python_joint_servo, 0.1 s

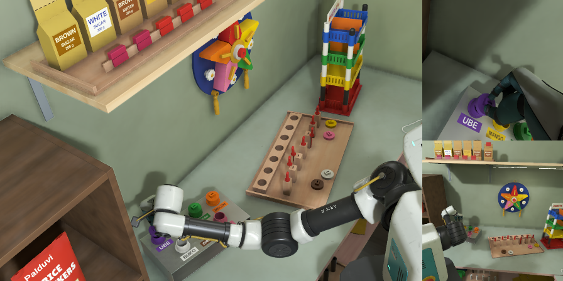R joints 50 10 60 -22 -83 47, 639 -405 133, 1 -2 -100, 58 -82 2, 2, tips 16 35 124, 16 58 125, 7 45 63, -10 42 56, -22 42 51. Torso joints 355. Base. Camera 410 548 1250, 2 -76 -65, -99 6 -10
arm.servo_j([0.872, 0.173, 1.056, -0.377, -1.443, 0.814])
arm.gripper.move(0.002)
arm.move_thumb(0.016, 0.035, 0.124)
arm.move_index(0.016, 0.058, 0.125)
arm.move_middle(0.007, 0.045, 0.063)
arm.move_ring(-0.010, 0.042, 0.056)
arm.move_little(-0.022, 0.042, 0.051)
torso.move(0.355)
base.move(0.000, 0.000, 0.000)

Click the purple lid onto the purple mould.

arm.servo_j([0.868, 0.173, 1.046, -0.376, -1.430, 0.820])
arm.gripper.move(0.000)
arm.move_thumb(0.017, 0.047, 0.120)
arm.move_index(0.018, 0.046, 0.121)
base.move(0.000, 0.000, 0.001)
